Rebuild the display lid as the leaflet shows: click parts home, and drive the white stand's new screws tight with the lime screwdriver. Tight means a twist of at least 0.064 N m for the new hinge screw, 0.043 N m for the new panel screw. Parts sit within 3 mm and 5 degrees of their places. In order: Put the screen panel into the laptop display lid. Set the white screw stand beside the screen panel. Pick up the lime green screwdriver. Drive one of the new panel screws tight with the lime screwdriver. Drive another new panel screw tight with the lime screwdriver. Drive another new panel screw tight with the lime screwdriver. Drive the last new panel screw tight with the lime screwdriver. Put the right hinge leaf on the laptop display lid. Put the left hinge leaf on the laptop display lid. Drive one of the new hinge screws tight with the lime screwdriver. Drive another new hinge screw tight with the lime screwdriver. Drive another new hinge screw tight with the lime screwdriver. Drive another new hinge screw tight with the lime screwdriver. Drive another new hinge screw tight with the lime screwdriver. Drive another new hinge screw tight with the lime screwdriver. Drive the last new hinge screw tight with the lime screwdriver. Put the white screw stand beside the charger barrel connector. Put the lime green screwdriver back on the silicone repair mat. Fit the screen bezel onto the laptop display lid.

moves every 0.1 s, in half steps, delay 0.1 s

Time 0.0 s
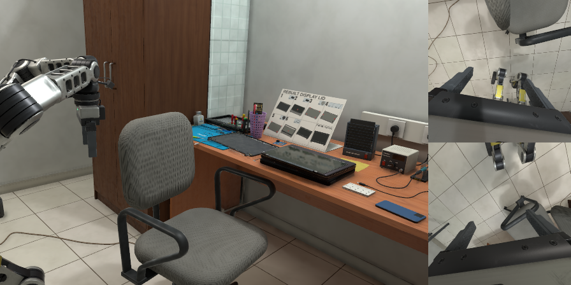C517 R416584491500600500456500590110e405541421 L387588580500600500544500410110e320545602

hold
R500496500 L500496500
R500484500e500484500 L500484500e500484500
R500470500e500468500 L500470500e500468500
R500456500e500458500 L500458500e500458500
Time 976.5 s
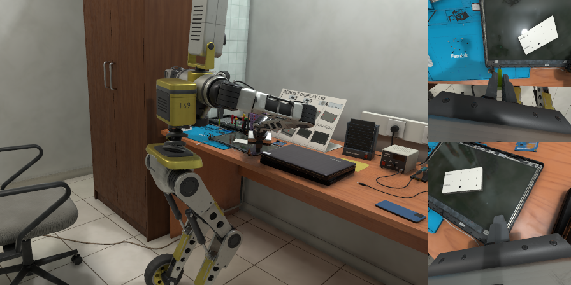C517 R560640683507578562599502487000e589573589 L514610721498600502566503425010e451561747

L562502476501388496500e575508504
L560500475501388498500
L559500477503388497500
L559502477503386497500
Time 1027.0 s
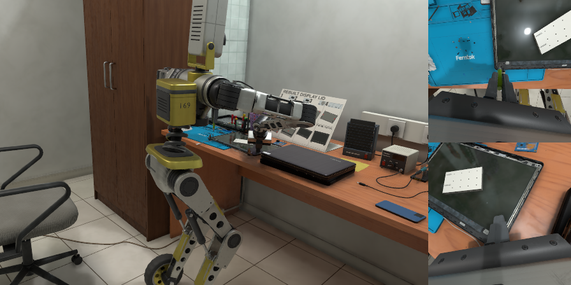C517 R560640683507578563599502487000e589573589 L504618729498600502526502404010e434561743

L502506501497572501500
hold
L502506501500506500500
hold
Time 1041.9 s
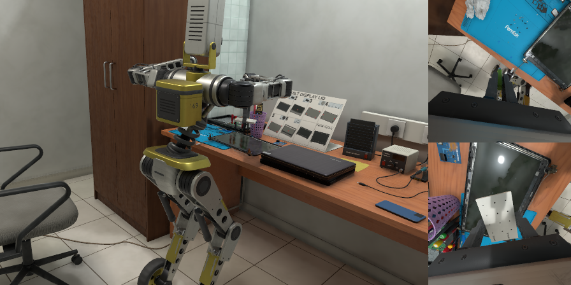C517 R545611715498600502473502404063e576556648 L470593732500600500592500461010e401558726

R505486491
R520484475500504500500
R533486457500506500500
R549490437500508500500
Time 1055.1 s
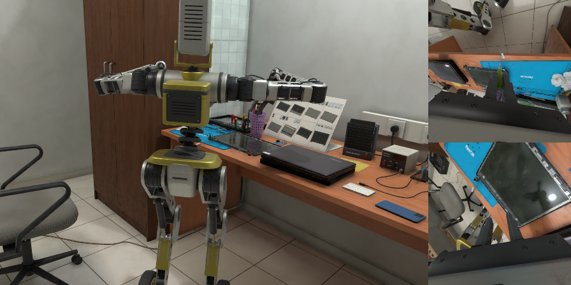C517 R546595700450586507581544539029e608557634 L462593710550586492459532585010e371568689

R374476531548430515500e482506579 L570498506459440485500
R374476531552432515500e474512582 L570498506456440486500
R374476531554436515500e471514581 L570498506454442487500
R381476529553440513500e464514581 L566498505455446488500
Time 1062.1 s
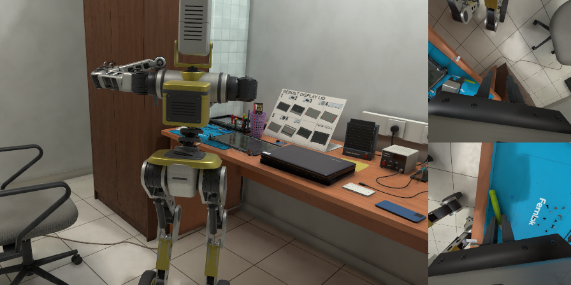C517 R478641736502600499535500594010e535570696 L434593702500600500401500514030e367559685

hold
R500502500
hold
R500506500
R500508500
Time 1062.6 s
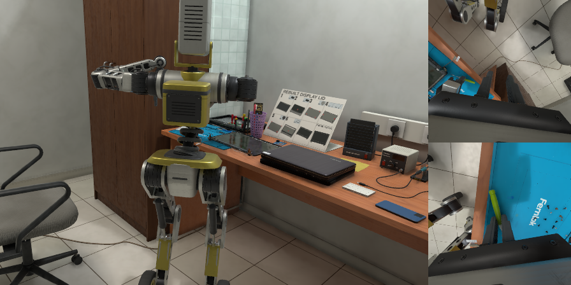C517 R478641736502600499534500594010e535570696 L434593702500600500401500514030e367559685

hold
R501508498
hold
hold
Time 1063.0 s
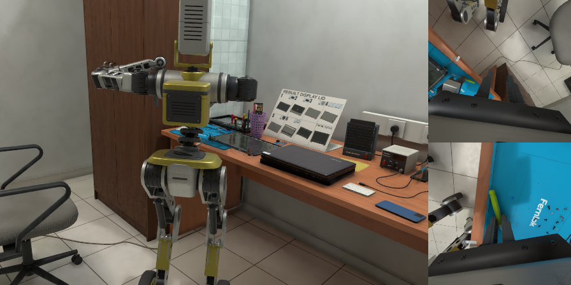C517 R478642736501600499535500594010e536570696 L434593702500600500401500514030e367559685

hold
R500500500500500500500
hold
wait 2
R500500500500500500514
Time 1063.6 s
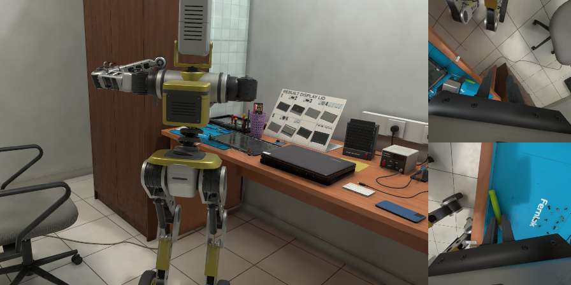C517 R478642736501600500535500594010e536570696 L434593702500600500401500514030e367559685

hold
hold
hold
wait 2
R500494500
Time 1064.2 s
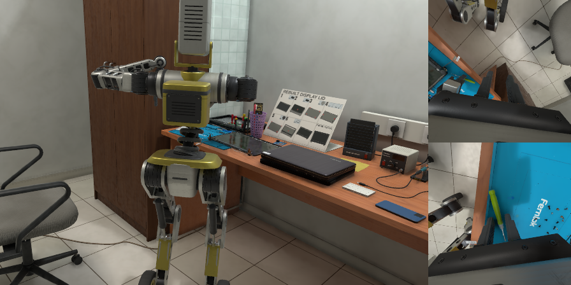C517 R478642736501600500535500594024e536570696 L434593702500600500401500514030e367559685

R500482500
R500450500
R500426500499500497500
R499428502
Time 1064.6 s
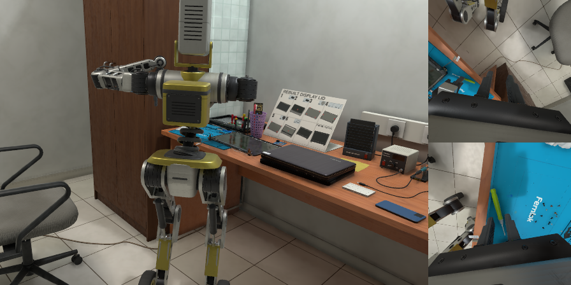C517 R479632736502600499535500594024e537565697 L434593702500600500401500514030e367559685

R498446499
R500472500
R500492500
R500500500
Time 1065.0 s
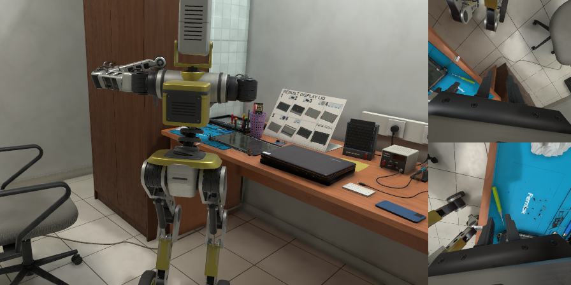C517 R478625736502600499535500594024e537562697 L434593702500600500401500514030e367559685

hold
R500498500
R500486500
R500466500
R500434500
R500408500
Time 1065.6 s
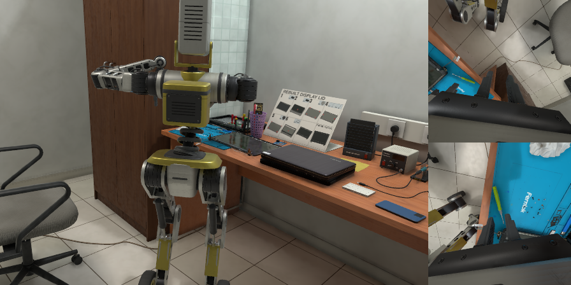C517 R478620736502600499535500594024e538558697 L434593702500600500401500514030e367559685

R499392502
R500394500
R500420500
R500450500
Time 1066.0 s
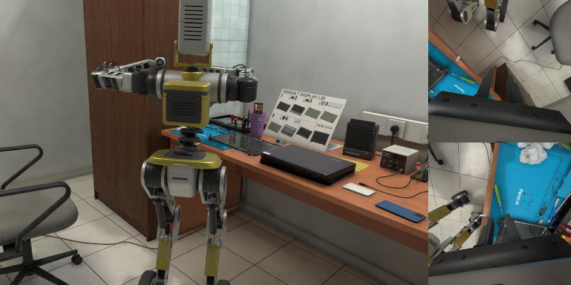C517 R478598736502600499535500594024e538547697 L434593702500600500401500514030e367559685

R500478500
R500494500
hold
hold
B501500497
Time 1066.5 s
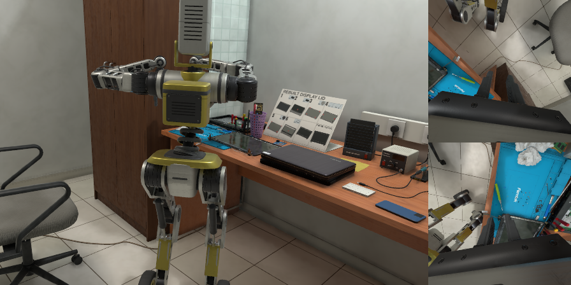C517 R478593736502600499535500594024e537545697 L434593702500600500401500514030e367559685

B502500488
B504500474
L502500501 B507500460
R502500501 B509500449
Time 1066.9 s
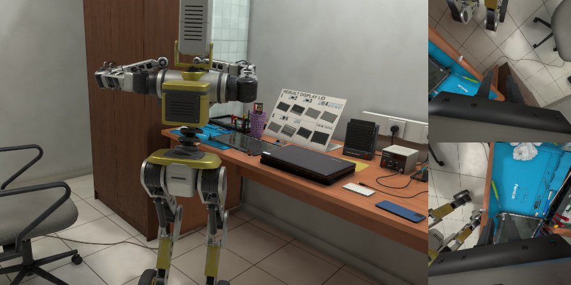C517 R487593737502600499541500591024e543545694 L440593707500600500402500521030e372559695

L501502503 B510499440
R502500501 L502500501 B511499433
B513499427
R502500501 B513499425
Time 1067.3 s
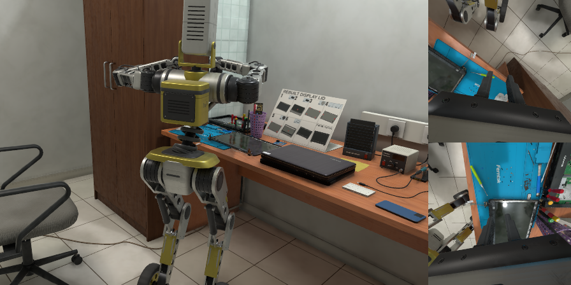C517 R512593738502600499558500581024e558545685 L460593717500600500408500540030e391559719

B513499426
L500500500 B512499429
B511499434
B510500442
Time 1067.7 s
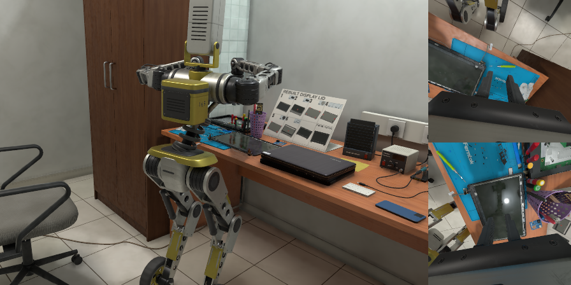C517 R538593733501600498574500567024e572545671 L483593724500600500419500558030e416559741

B508500453
B506500465
R498500499 L498500499 B504500478
R497500501 B502500490
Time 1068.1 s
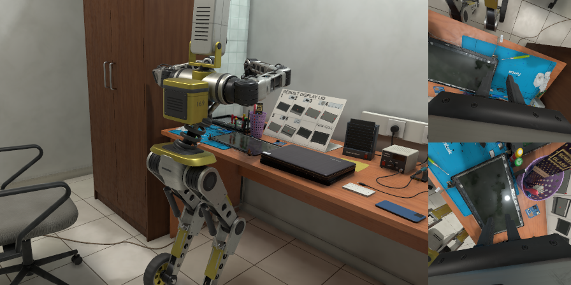C517 R551593728501600498581500558024e577545663 L496593726500600500426500567030e431559750

L497500501
hold
hold
R500500500
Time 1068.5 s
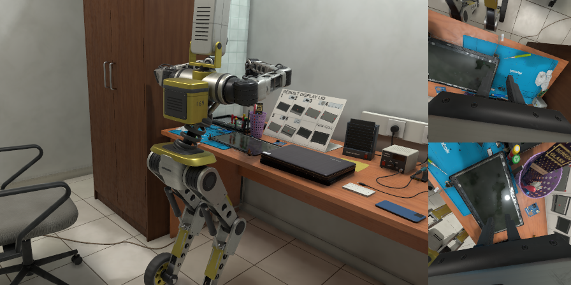C517 R551593728501600498582500558024e577545663 L496593726500600500426500567030e431559750

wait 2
R503500491502510501540 L500492500500500500524
R510500478504524501540 L501482504500502500500e497484501
R519500458505548504540 L506480517500512500500e497478501
R526498439506568506540 L512486532500522500500
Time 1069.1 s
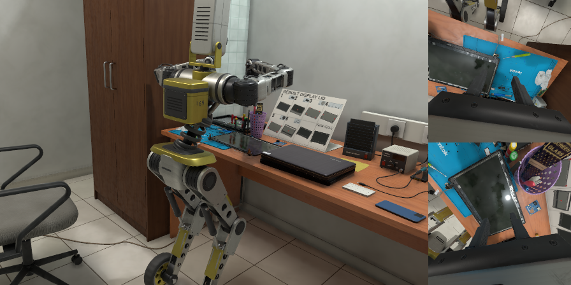C517 R553593725501600500588500547066e583545658 L496591727500600500427500569054e431556750

R534498419507588509540 L519502554500534500500
R538498407508602513512 L525516571500546500500
R540500402507610515500 L529530583500554500500
R543498401506610519500 L531540590500560500500
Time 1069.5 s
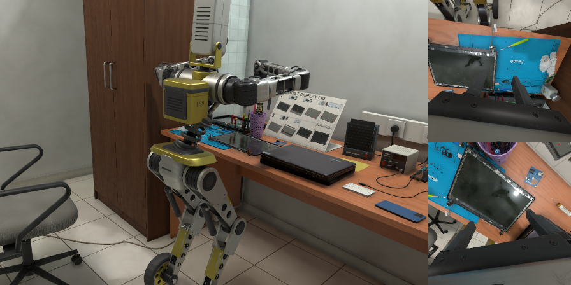C517 R560593707495600508598506481110e599546637 L500592739500600499450501586054e432558750

R543498401504610523500 L532544594503562499500
R540498402502608524500 L532544593503560499500
R540498402499608527500 L532544593500560500500
R542498402498608529500e509510359 L532544594501562498500
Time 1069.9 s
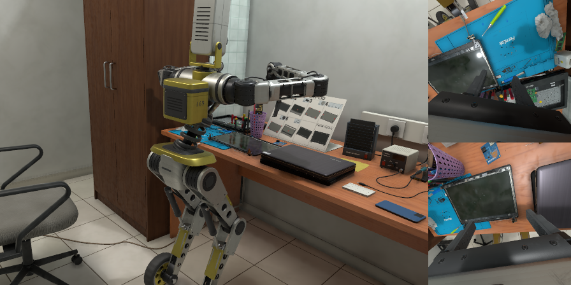C517 R569592686489598518551521417110e608549609 L507601759500600499492501600054e439562751

R543498401497606533500e493506350 L532544594503562499500
R543498401496604535500 L532544593503560499500
R542498402495604537500 L534544593503560499500
R541498404493602538500 L533542591501560498500
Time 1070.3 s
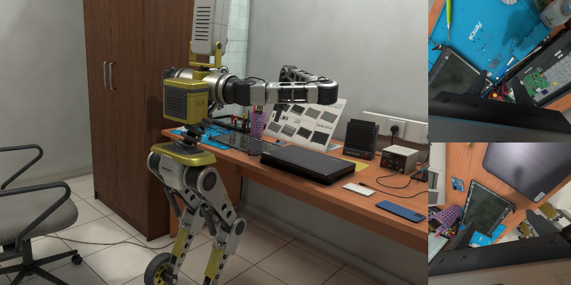C517 R578592665484595528471523407110e603552576 L514610779500600499536501593054e450564752

R535496415493590538500 L530538581501554498500
R530498430492574533500 L526532569503544499500
R520500450494550523500 L518522549503532499500
R513500469497530514500 L511514529503520499500
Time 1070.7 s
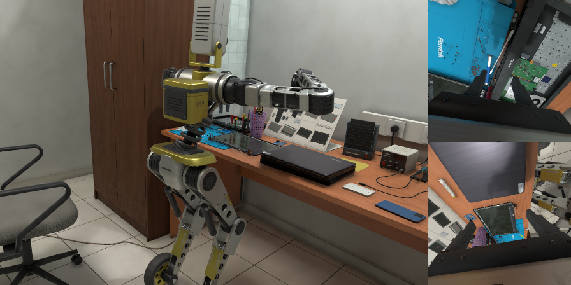C517 R585591648479591535418504442110e591555556 L520618795500600499567501574054e464565751

R507500486498514506500 L505506515
L502502505502502501500
R500500500
hold
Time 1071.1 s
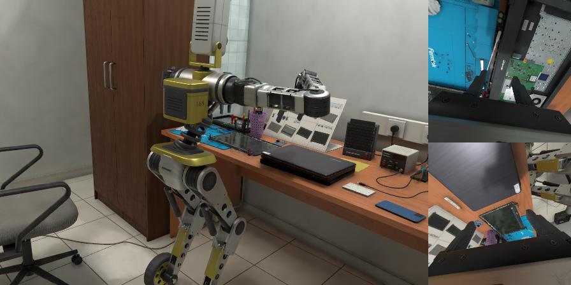C517 R586591645479591537413500451110e590555554 L520619798500600500572500569054e466565751

hold
hold
hold
L501506504
L500516506
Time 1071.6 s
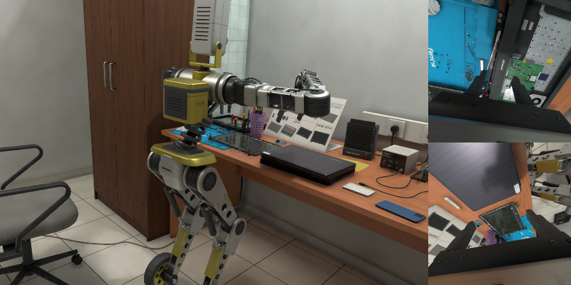C517 R586591645479591536413500450110e590555554 L521620799500600500572500570054e467565751

L502532507
L501544509
L500554506
L499556504
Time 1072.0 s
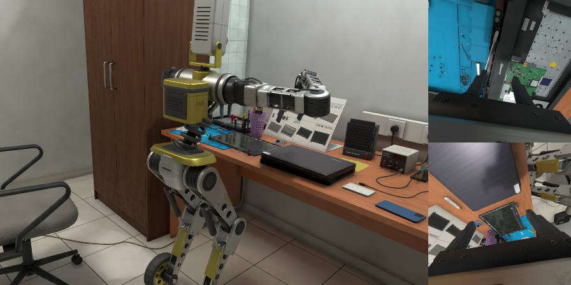C517 R586591645479591536413500450110e590555554 L521628800500600500572501570054e470568749

L499546502503498499500
L502534501
L500520500500500500500
L500510500
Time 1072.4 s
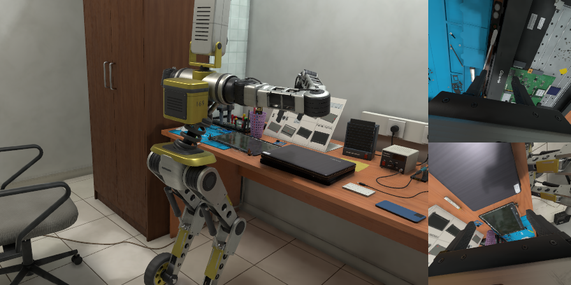C517 R586591645479591536413500450110e590555554 L521636800500600500571500570054e471572748

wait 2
L500500500
hold
L500500500500500500460
L500500500500500500460
L500500500500500500460
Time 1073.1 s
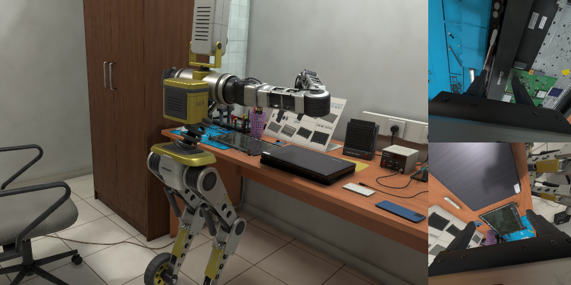C517 R586591645479591536413500450110e590555554 L521637800500600500571500570034e472572748

L500500500500500500490
L500500500500500500490
L500500500500500500490
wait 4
L502496501
L502488501
L500472500
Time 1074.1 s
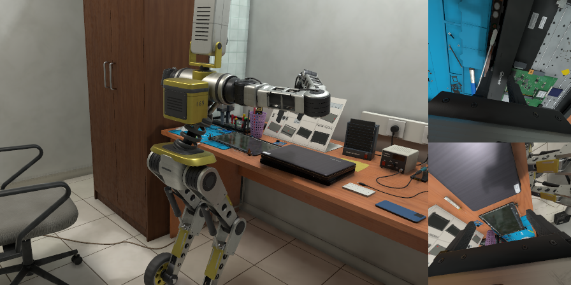C517 R586591645479591536413500450110e590555554 L521636800500600500571500570033e472571748

L500458500
L499448502
L500446500
L500458500
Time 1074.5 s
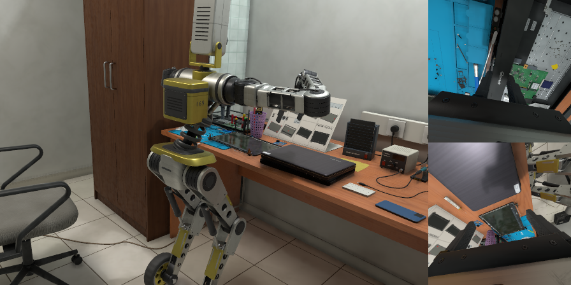C517 R586591645479591536413500450110e590555554 L521625800500600500572500570033e469567750

L500472500
L500488500
hold
hold
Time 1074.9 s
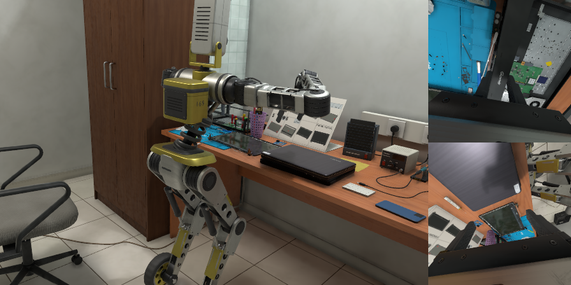C517 R586591645479591536413500450110e590555554 L521622800500600500571500570033e469565750

hold
L500498500
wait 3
L500488500
L500474500
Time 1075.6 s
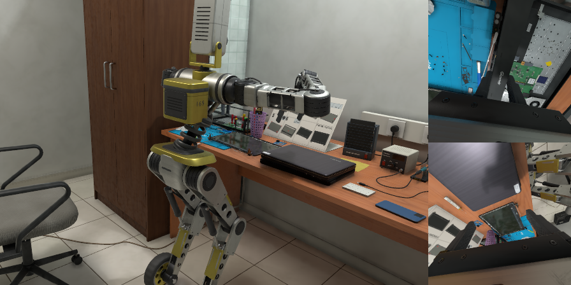C517 R586591645479591536413500450110e590555554 L521621800500600500571500570033e469565750

L497452497
L492436493
L478434479
L461446462
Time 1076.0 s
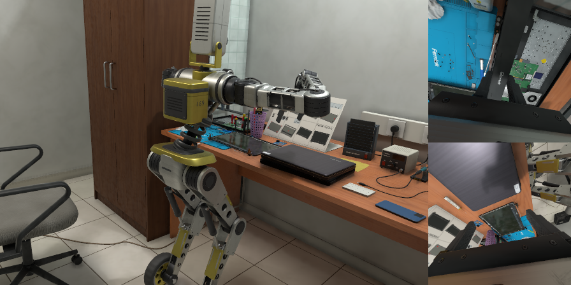C517 R586591645479591536413500450110e590555554 L519610799500600500571500570033e463560752

L439466444
L425486430
L418498421
L417500419
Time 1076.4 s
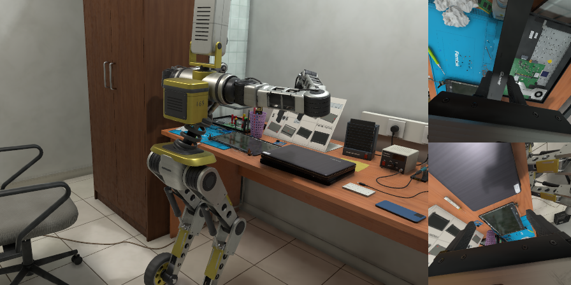C517 R586591645479591536413500450110e590555554 L506604787500600501572499570033e440560752

L417502419
L415502418
L415502418
L419502417
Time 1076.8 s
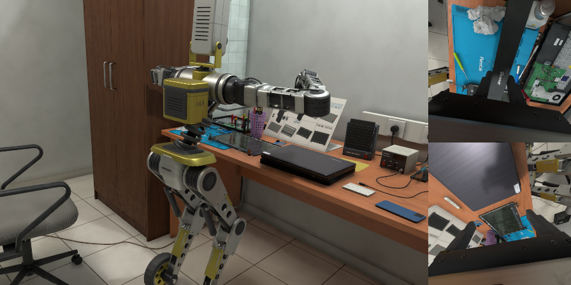C517 R586591645479591536413500450110e590555554 L488604769500600501572499570033e418560745

L434502419
L453504417
L486508414
L519510413499502502500
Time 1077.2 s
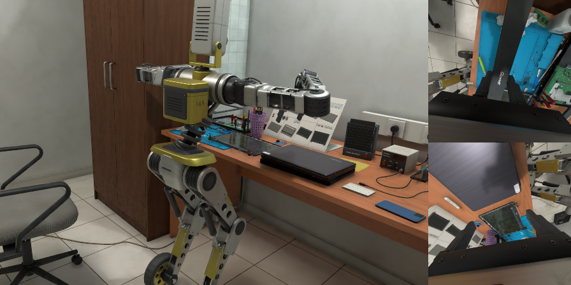C517 R586591645479591536413500450110e590555554 L476605752500600501571499570033e405557737

L549512411
L566514411499502502500e572512547
L571516411499502502500e592516551
L570514413
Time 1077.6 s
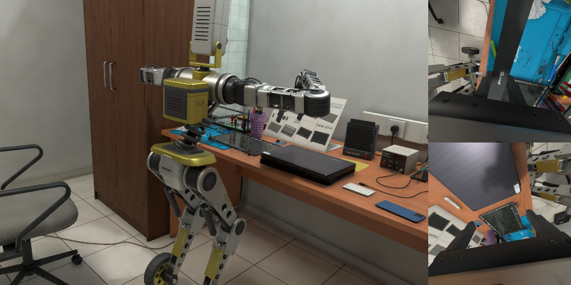C517 R586591645479591536413500450110e590555554 L486607733498600501572501569033e420560745

L571516411499502502500
L572518413
L572526418500502500500
L570536423
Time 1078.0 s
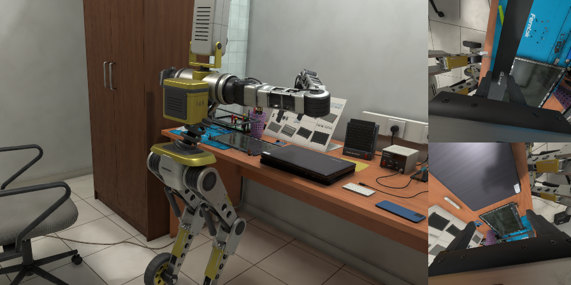C517 R586591645479591536413500450110e590555554 L502611714496600501573502568033e447567752

L570548432500500500500
L571558441
L567560456
L558556474
